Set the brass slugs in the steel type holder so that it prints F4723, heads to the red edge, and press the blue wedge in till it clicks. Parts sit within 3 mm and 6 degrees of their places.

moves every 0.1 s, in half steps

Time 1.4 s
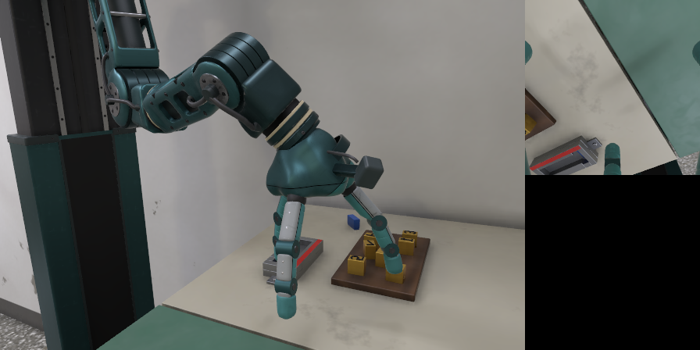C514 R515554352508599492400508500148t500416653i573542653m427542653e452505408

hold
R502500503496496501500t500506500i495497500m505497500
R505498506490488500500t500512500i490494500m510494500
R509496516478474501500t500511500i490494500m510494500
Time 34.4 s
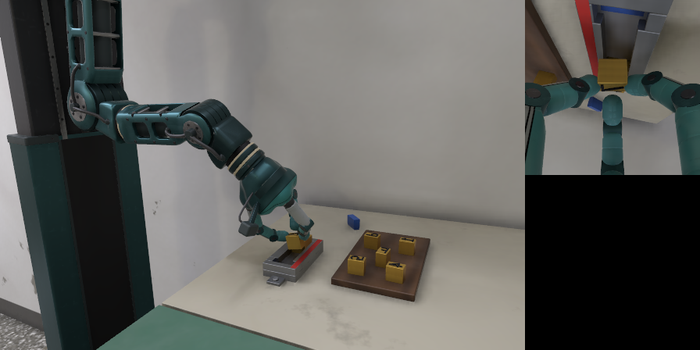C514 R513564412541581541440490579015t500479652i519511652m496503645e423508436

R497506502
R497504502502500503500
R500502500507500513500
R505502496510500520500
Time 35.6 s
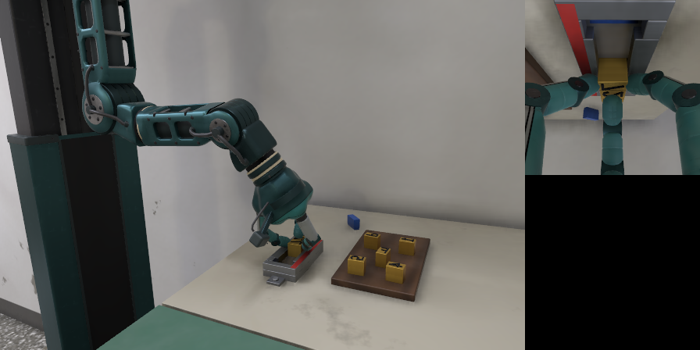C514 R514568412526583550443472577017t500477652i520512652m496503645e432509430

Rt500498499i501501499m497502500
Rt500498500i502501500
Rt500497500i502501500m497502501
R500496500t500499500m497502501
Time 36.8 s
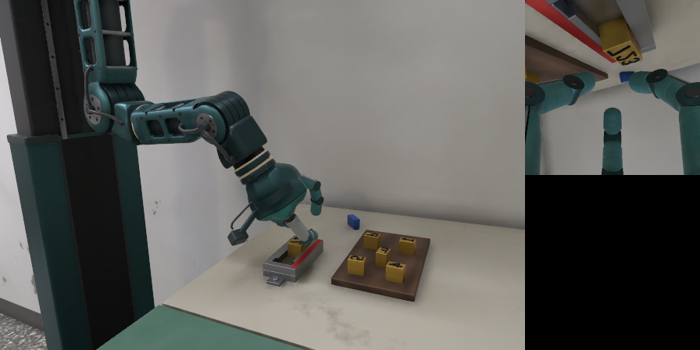C514 R518560409552564557481444581036t500473653i523513653m477513652e432509430

R516498488547564503500
R518496487548562502500
R518496487550562504500
R521496488548562505500
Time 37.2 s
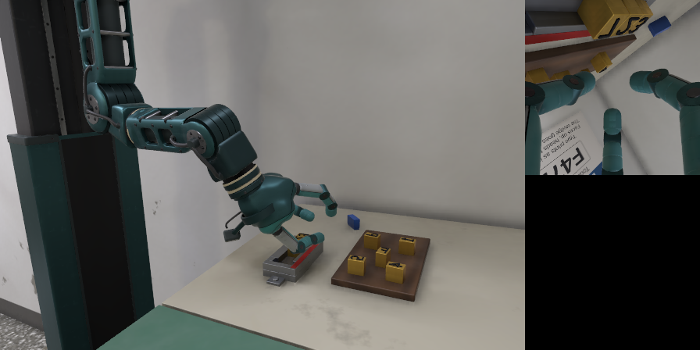C514 R523559406576546546517418555037t500473653i523514653m477513653e432509431

R522496486548562505500
R522498489549562507500
R523498488550562508500
R525496487550562508500
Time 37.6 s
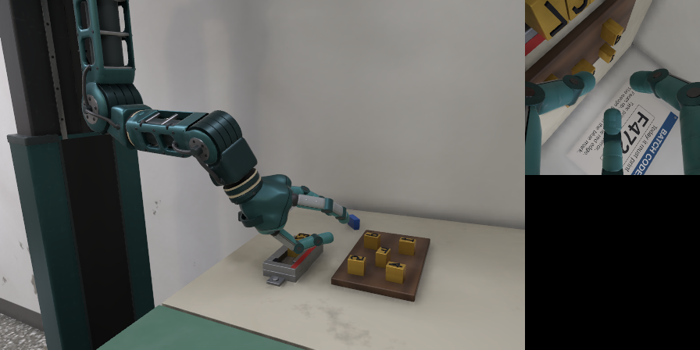C514 R528558403590538521537407508037t500473653i524514653m477513653e431509432

R527496486549560509500
R528498485550560511500
R527498483551560513500
R528500485551560515500
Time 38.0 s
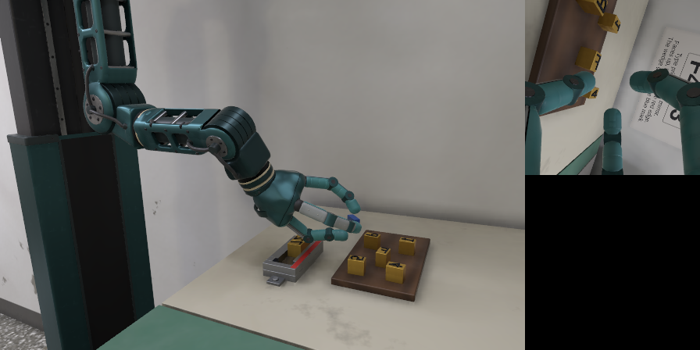C514 R534558399590543494536418456037t500473653i524514653m477513653e433509430

R530500483549560517500
R530502483550560518500
R529502482551560520500
R529502482550558521500
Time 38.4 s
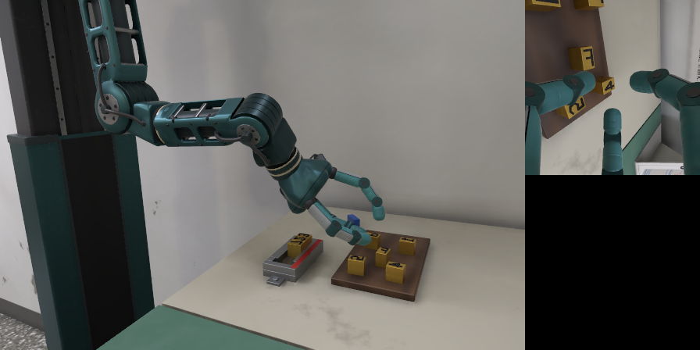C514 R541558395575561474515446417037t500473653i524514653m477513653e441509425

R529504482548558525500
R530504483547556528500
R528504485548556529500
R527504483548556532500
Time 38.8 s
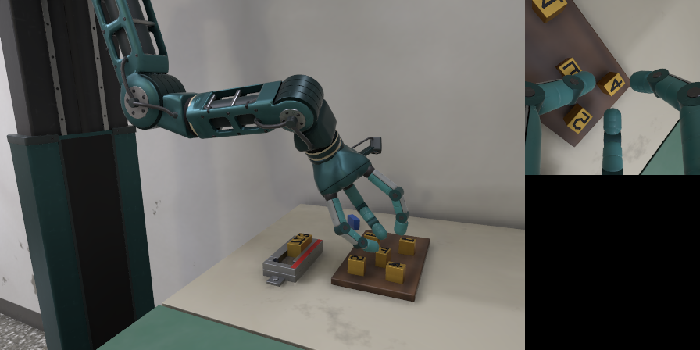C514 R546560391548584473483479404037t500473653i524514653m477513653e456506418

R526502481547552538500
R523502484542546541500
R518502487535536541500
R511502492529524536500
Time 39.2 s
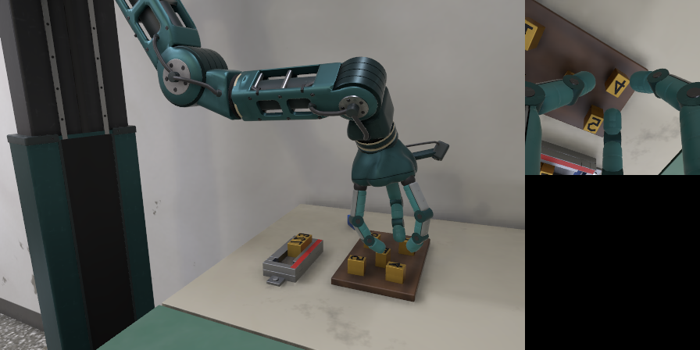C514 R550561388513599491453499412037t500473653i524514653m477513653e476495407

R506500495518514524500
R503500498509508513500
hold
R497498500501500502500
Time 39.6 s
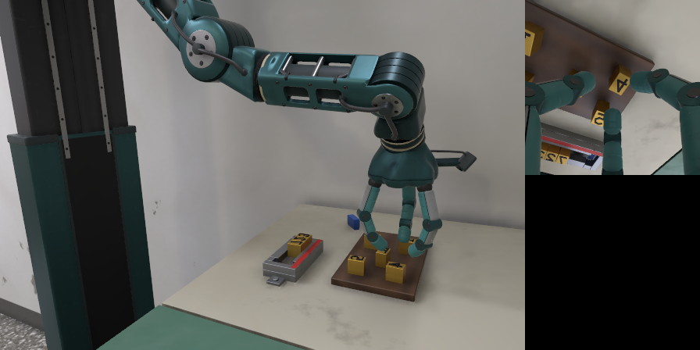C514 R551561388500600500446500416037t500473653i524514653m477513653e485488403

hold
R502500499
hold
hold
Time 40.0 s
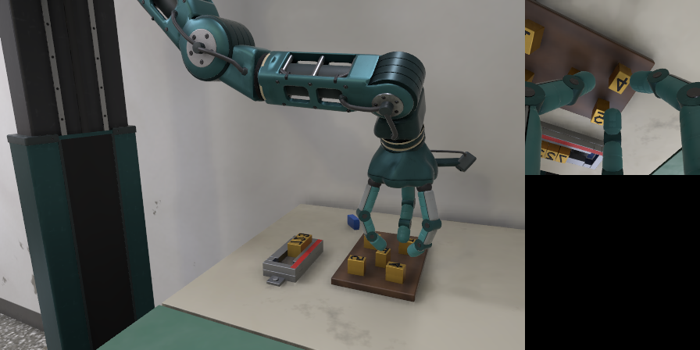C514 R551561388500600501447500415037t500473653i524514653m477513653e485488402

hold
R500514500
R500530500
R500534500
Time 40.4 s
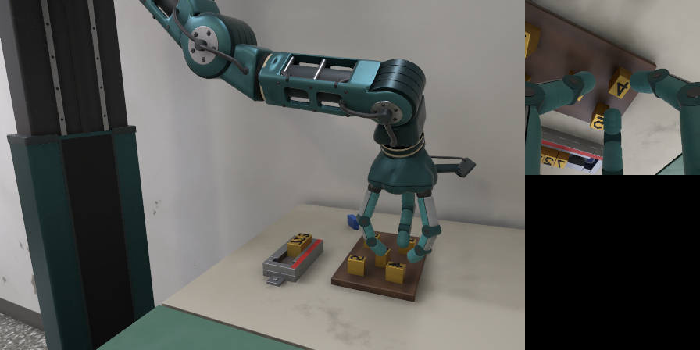C514 R551564388500600500447500415037t500473653i524514653m477513653e486487402

R500530500
R500520500
R498512501t500503500i497498500m503498500
R500504500499500498500t500506500i495497500m505497500
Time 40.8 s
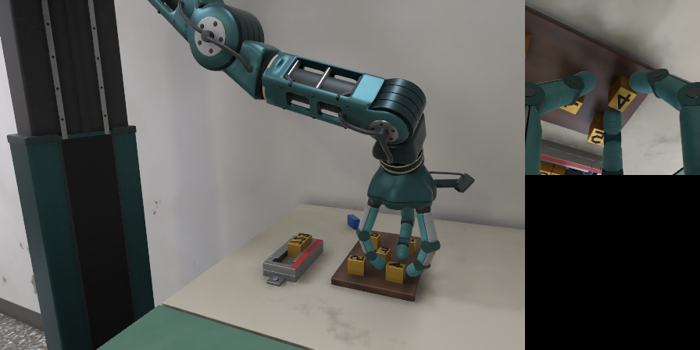C514 R551569388500600500447500415036t500474653i523513653m477513653e488484401

hold
Rt500506500i495497500m501499500
Rt500502499i496498498m504498498
Rt500504498i492495496m509495496
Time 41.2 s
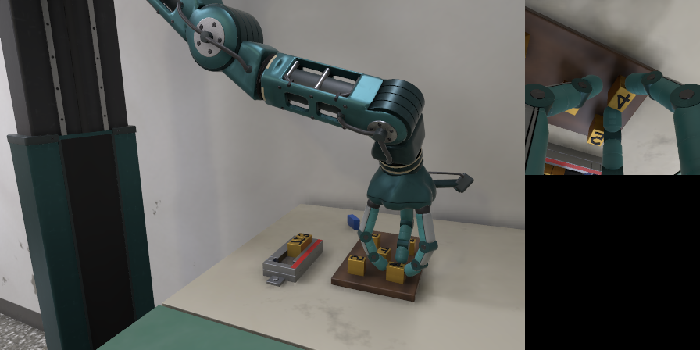C514 R551569388501600500447500415027t500481652i519511653m480512653e488485401

Rt500507496i488493493m513492493
R500498500t500507496i487493493m514492493
R500490500
R500484500499498498500t500501499i488493494
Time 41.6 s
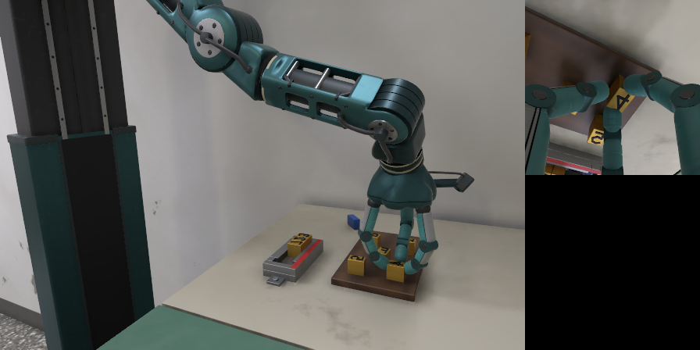C514 R551569388500600500447500415020t500488648i518510652m481511652e488485401

R498478501491494491500
R492474503482486486500
R487478507470470479500
R484486509461454476500
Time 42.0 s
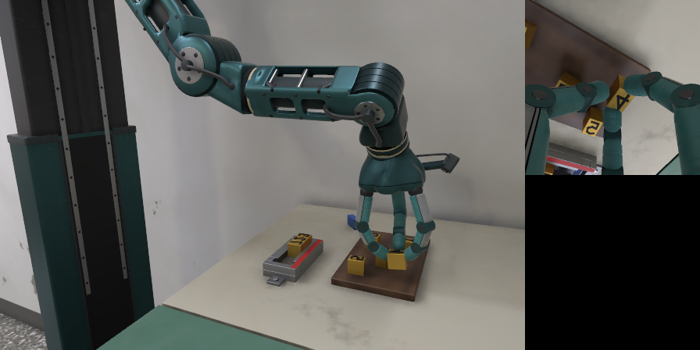C514 R550564388512599488457494410020t500488648i518510652m481511652e477495408

R481492508456444480500
R480494507453438487500
R479496508452432495500
R477496509453430500500
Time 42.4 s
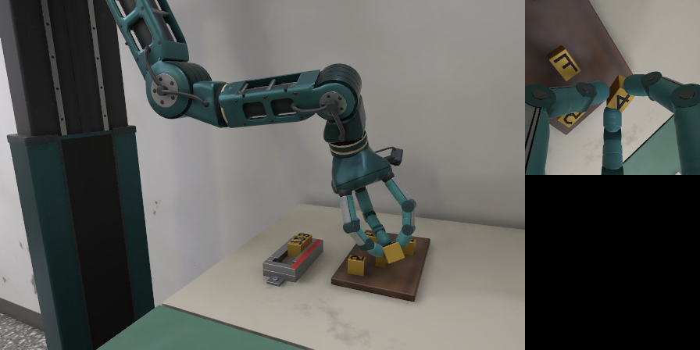C514 R546562389534588466500464407020t500488648i518510652m481511652e465503417

R474494509455430503500
R473494510459430508500
R473496510461430511500
R470496509462430515500
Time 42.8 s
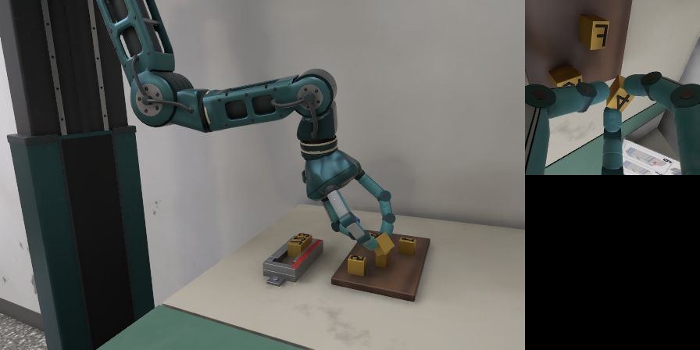C514 R541561391551577462547438436020t500488648i518510652m481511652e457506422

R467496512462428520500
R465496513466428522500
R461496514469430525500
R459496515468430528500
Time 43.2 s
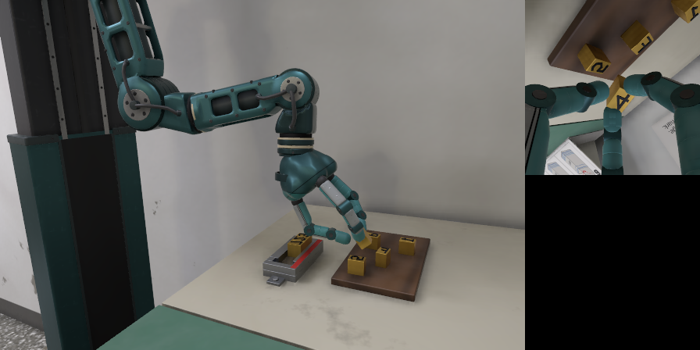C514 R533560394557577472578439489020t500488648i518510652m481511652e450508425

R456498517471428531500
R454500518475428533500
R452500519477430536500
R451500521479432540500
